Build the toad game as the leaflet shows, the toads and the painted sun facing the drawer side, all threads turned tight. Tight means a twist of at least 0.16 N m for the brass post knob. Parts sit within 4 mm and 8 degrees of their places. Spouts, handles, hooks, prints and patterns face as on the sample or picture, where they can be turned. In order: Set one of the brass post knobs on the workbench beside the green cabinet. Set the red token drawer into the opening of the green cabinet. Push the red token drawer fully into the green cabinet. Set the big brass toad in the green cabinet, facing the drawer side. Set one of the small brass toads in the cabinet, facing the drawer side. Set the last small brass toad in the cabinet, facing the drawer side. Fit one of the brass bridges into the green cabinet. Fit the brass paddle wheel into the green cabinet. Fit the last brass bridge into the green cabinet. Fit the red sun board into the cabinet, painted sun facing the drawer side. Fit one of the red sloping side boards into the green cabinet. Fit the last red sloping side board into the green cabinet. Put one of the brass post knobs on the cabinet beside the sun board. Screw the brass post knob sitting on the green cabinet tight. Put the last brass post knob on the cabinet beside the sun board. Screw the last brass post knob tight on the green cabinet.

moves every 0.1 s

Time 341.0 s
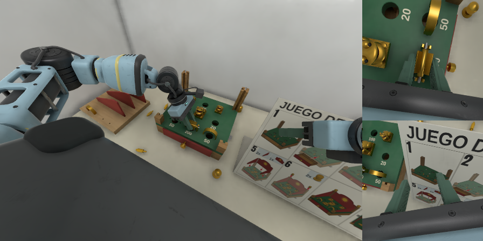C552 R573568292503582557600500494049e623565221 L512605324542588477452500412026e413544329

hold
hold
L500500500500500500522
hold
hold
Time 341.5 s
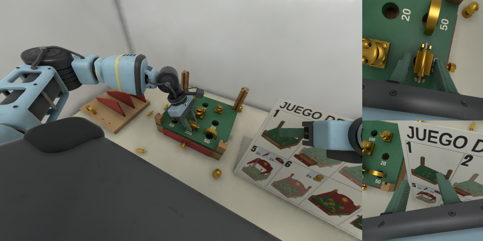C552 R573568292503582557600500494049e623565221 L512605324541588478452500412047e413544329

hold
L500499500
L498497501
L496491502
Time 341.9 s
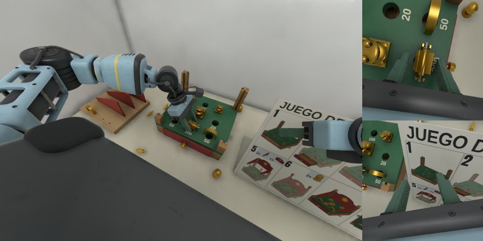C552 R573568292503582557600500494049e623565221 L511604325541588477452500412048e413544329

L494482503
L490476504500497500494
L485476506500492500500
L478481508500486500500
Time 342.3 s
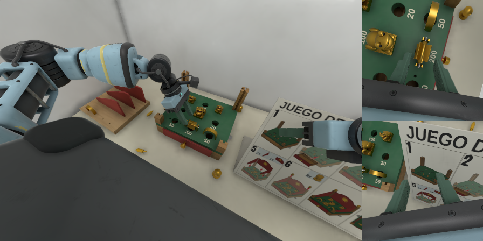C552 R573568292503582557600500494049e623565221 L507596326543588480457500410042e407540328

L471486510500480499500
L466491510499475499500
L463493511499472499500
L462494512500471499500
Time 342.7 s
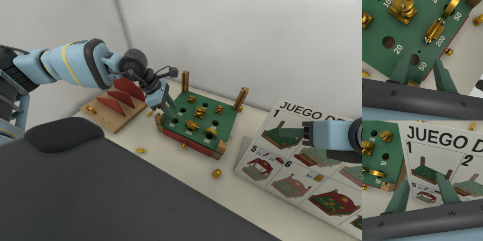C552 R573568292503582557600500494049e623565221 L491591332549587498497500400042e391539319

L462494512500471499500
L462494512500471499500
L461494512501471499500
L460495512501470499500
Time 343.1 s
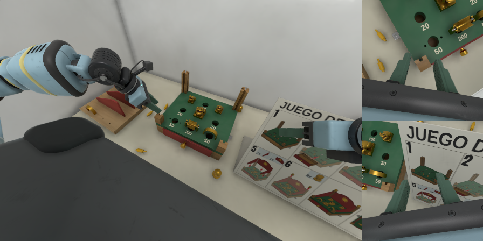C552 R573568292503582557600500494049e623565221 L474588337546586521540501408042e376540306

L459496512500470499500
L458497512500471499500
L458499511501471499500
L458500511501470500500
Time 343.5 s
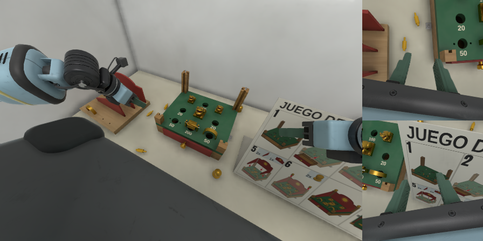C552 R573568292503582557600500494049e623565221 L456587342534585540576500435042e366542293

Re500500500 L457500511501470500500e488506478
L457500511501470499500
L457500511501470499500
L457502510501470500500
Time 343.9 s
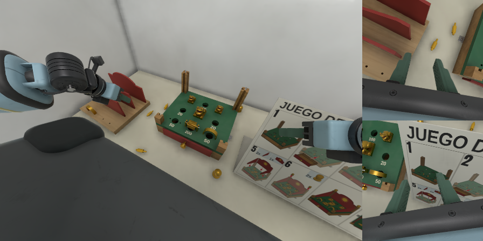C552 R573568292503582557600500494049e623565221 L437587347514584552597500474042e362544283

L457505509501470500500
L458508508501471500500
L458510508501471500500
L458512508501470501500e499502498
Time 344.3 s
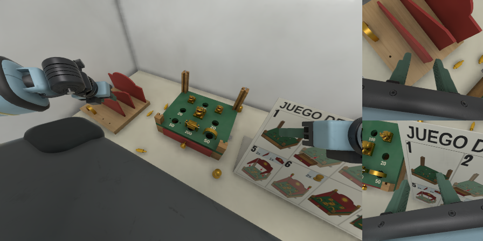C552 R573568292503582557600500494049e623565221 L421590350493584554599500513042e360544279

L457512507501470501500e499502500
L458512507501470501500e499501501
L458511507501470501500e500500503
L460514505501471501500e501500505
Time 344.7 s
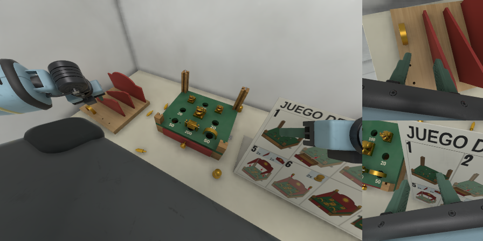C551 R573568292503582557600500494049e623564221 L402595353469583547583500555042e360544279

L462513505501473501500e502499507
L465513505501476501500e503499507
L472514506501482500500e502500506
L481513505500489500500e502500504
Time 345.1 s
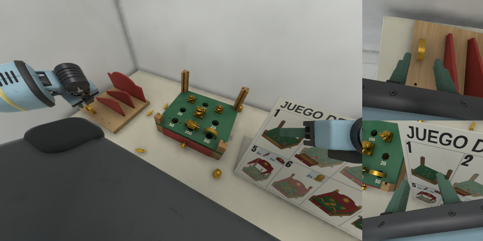C552 R573568292503582557600500494049e623564221 L386601356453582533557500582042e361544281

L489509504e501501503
L496506502
hold
L500500500
hold
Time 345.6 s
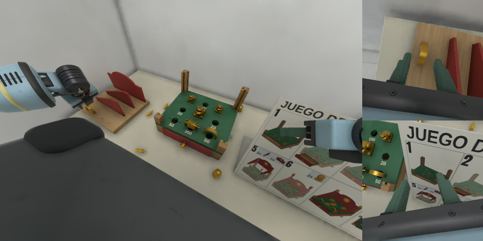C552 R573567292504582557600500494049e623564221 L384603356452582532556500583042e361544282

hold
L498503503500499500500
L496508505
L493514507500499500500
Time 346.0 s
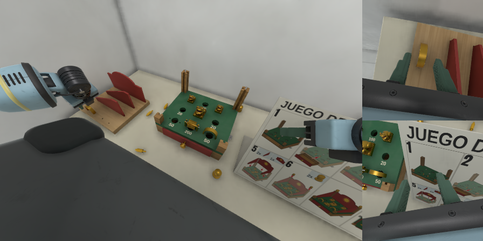C552 R573567292503582557600500494049e623564221 L383606358452582531555500584042e361544282

L490518508500498500500
L490518507
L492515506
L494510504
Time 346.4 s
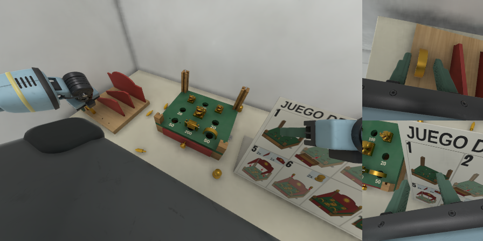C552 R573567292503582557600500494049e623564221 L379613361451582531554500584042e362544285

L496506502
hold
hold
L500500500500500500460
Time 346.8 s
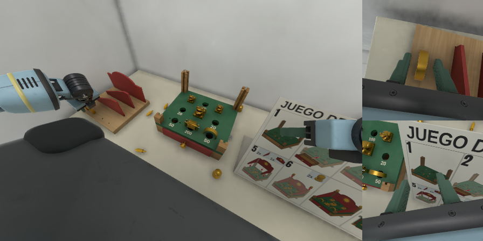C552 R573567292503582557600500494049e623564221 L378614361451582531554500584042e362544285

L500500500
hold
hold
hold
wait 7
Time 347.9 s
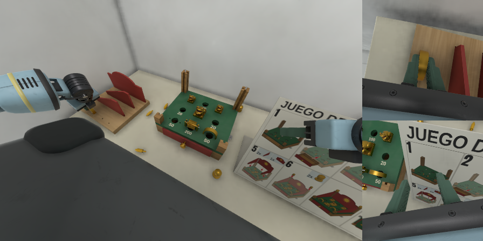C552 R573567292503582557600500494049e623564221 L378614361451582531554500584015e362544285

L500497499
L500492499
L501485500500502500500
L503479500500505500500
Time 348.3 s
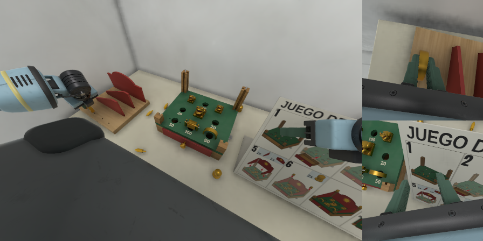C552 R573567292503582557600500494049e623564221 L378610361452582531555500584015e362543284

L508472500501511500500
Re499500500 L514467499500517500500e493503482
L519464499500523500500
L523463499500527500500
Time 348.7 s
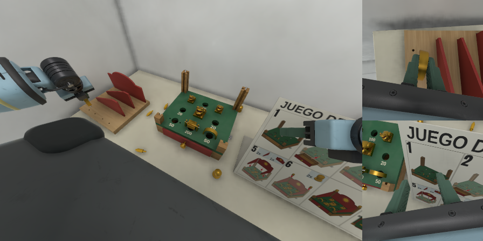C552 R573568292503582557600500494049e622565221 L385595361463582544577500564015e359544277

L524463498500529500500
L526464498500530500500
L530471497500530500500e496505489
L534478495500529500500
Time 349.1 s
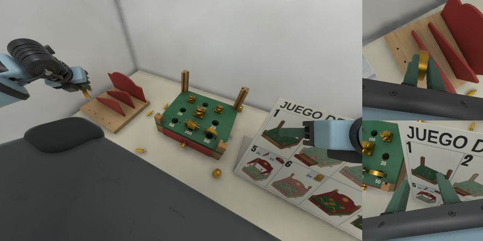C552 R573568292504582557600500494049e623565221 L398581359486582556597500525015e357546270

L539487494500529500500
L544495492500530500500
L547499491500530500500
L548500491500530500500e501500508
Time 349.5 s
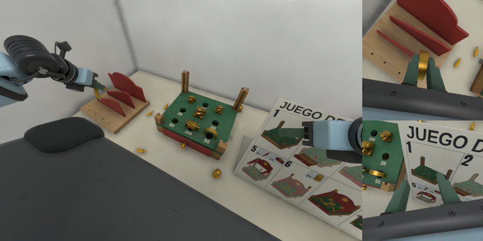C552 R573568292504582557600500494049e623565221 L417579356511582556598500481015e357545270

L548500491500530500500e503502511
L547500490500529500500
L547500489500529500500
L547499488500530499500
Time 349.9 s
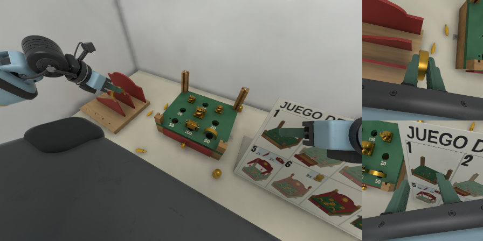C552 R573568292504582557600500494049e623565221 L437579351534582546580501440015e359545277

L547500488500530499500
L546500488500529500500
L545500488500529500500
L545500488500530500500
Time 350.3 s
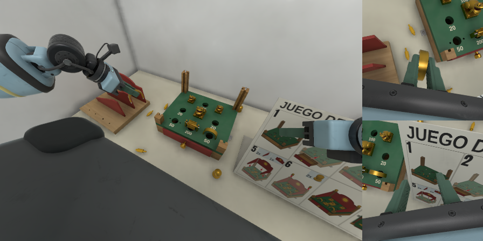C552 R573568292504582557600500494049e622565221 L455579346549582530552500414015e364542288

L545500487500530500500
L544500487500529500500
L543502488500529500500e525492535
L541507488500530500500e529492535
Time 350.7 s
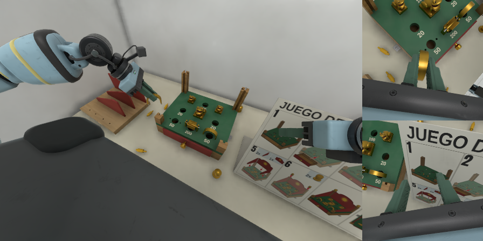C552 R573569292504582557600500494049e623565221 L477581340557582502504500400015e374540304

L537514488500529500500e531495532
L533520488500528500500
L530523490501526499500
L525526491500523499500
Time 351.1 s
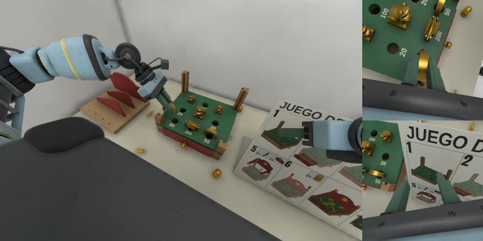C552 R573568292504582557600500494049e623565221 L491589335554582479464500407015e388539317

L517524494500516500500
L510522497500509500500
L504516499501504500500
L501509500
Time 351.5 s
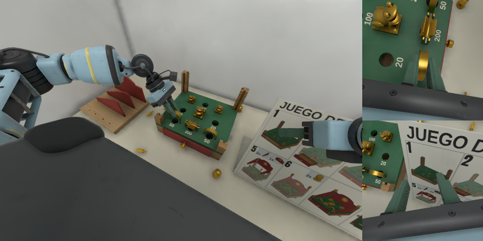C552 R573568292504582557600500494049e623565221 L495598334551582473452500412015e396543322

L499503500500500500500
L499501500
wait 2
L500501500
L499503499
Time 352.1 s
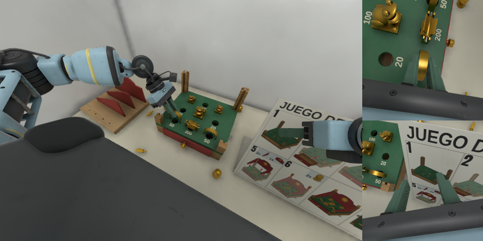C552 R573568292503582557600500494049e623565221 L494598334551582473452500412015e396543322

L499504499
L499505500
L500505500
L500505500
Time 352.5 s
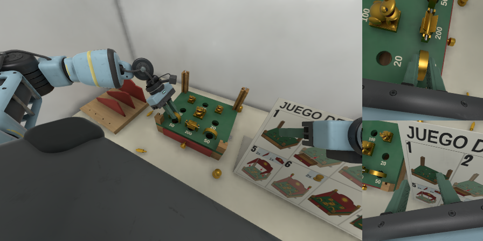C552 R573568292503582557600500494049e623565221 L494600334551582472452500412015e395544322

L500506500
L500508500
L500509500
L500509501e502500501
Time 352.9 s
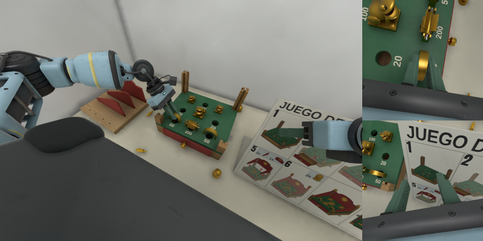C551 R573568292503582557600500494049e623565221 L494602334551582473452501412015e396544322

L500510500e502500501
L500511500
L500511500499500500500
L500500501500500500500
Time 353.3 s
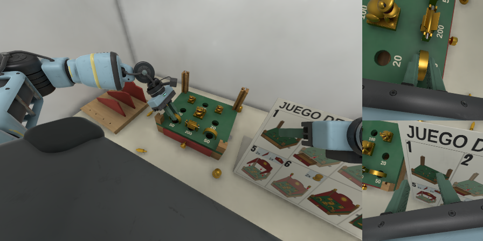C551 R573569293504582557600500494049e623565221 L494603335551582473452500412015e396544323

L500500500500500500500
hold
hold
hold
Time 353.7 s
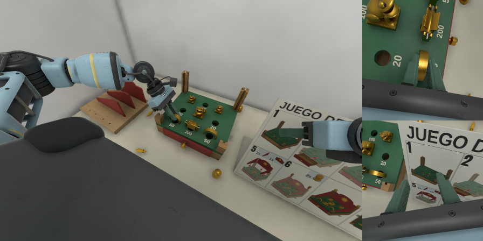C551 R573569292504582557600500494049e623565221 L494603334551582473452500412015e396544322

hold
R500495500 L500500500500500500516
R500488500e503486502
R500478500e506471502 L499497501
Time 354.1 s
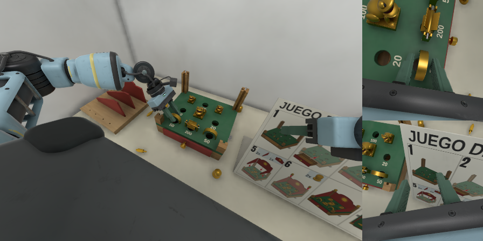C552 R573565292504582557600500494049e623563222 L494603334551582473452500412031e396544322

R500469500e507461502 L497493502
R499466500e506458501 L495486503
R499468500e503466502 L493481503
R500477500e500481504 L493475503
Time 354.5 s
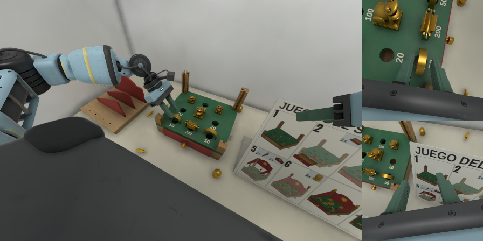C551 R573551293504582557600500494049e626547222 L492596335551582473452500412031e394542321

R500486500e499492504 L494472503
R501493500e500496501 L495474503
R500498500 L497477502
L499485501
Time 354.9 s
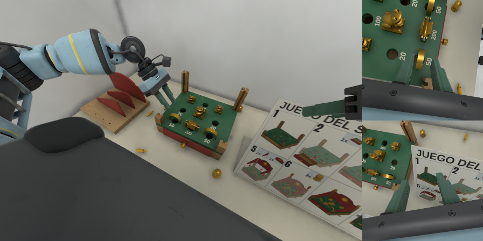C552 R573549292504582557600500494049e625544223 L490586336551582473452500412031e392539320

L500491500
L500496500
hold
hold
B501499500
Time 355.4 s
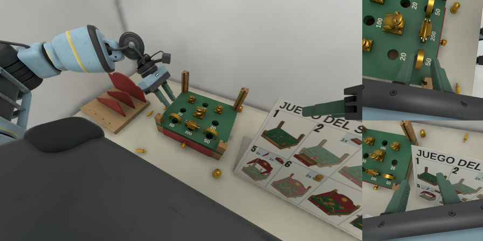C552 R573549292504582557600500494049e625544223 L490584336551582473452500412031e392539320

B507495500
L501500500 B518488499
B530480499
B538474498
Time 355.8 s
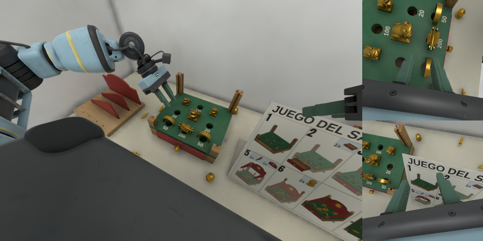C551 R573549292504582557600499494049e623544222 L490584336551582473452500412031e391539319

B541471498
B538473499
B530479499
B519487499
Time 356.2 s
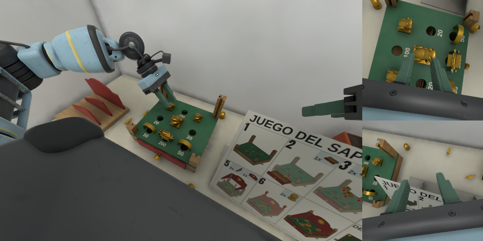C552 R573549292503582557600500494049e624544223 L490584336550582472452500412031e391538319

hold
hold
hold
hold
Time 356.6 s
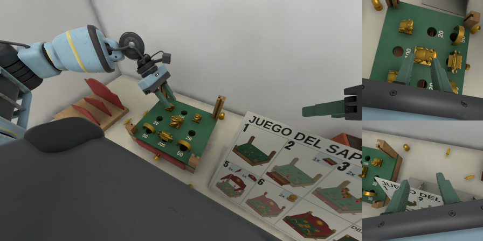C551 R573549292504582557600500494049e626544224 L490584337551582473452500412031e393539320

hold
hold
hold
hold
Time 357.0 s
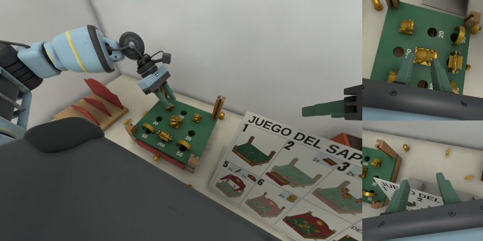C552 R573549292504582557600500494049e625544223 L490584336551582473452500412031e392539320

hold
hold
L497500502500496500503
L492499505500491500500
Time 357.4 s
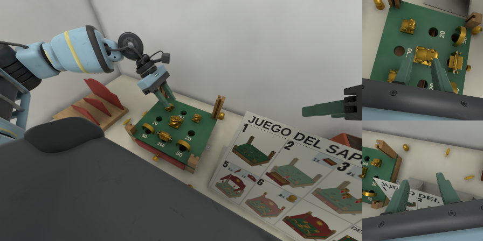C552 R573549292504582557600500494049e625544223 L489584337552582475456500410034e391539319

L485499509500484500500
L479499512500477500500
L475499515500473500500
L473498516500471500500
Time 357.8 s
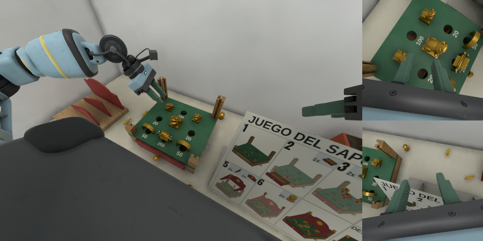C552 R573549292504582557600500494049e625544223 L480583343557582494490500401034e382539312

L472498517500470500500
L471499517500469500500
L470499517500470500500
L470499517500470500500
